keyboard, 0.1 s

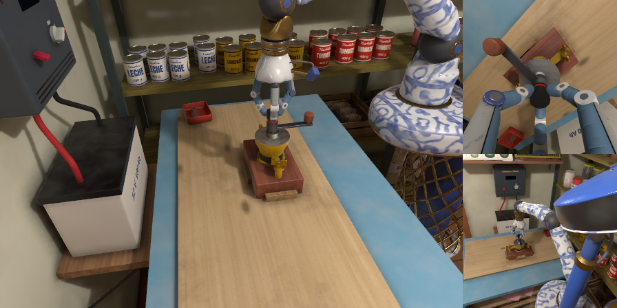R 84 388 683, 0 100 0, -89 0 -45, 22, tips 0 -18 147, 17 10 146, -17 11 146. Base. Camera 593, -3 60 80, 100 5 0

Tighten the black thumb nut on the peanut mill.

> f1 e6 x15
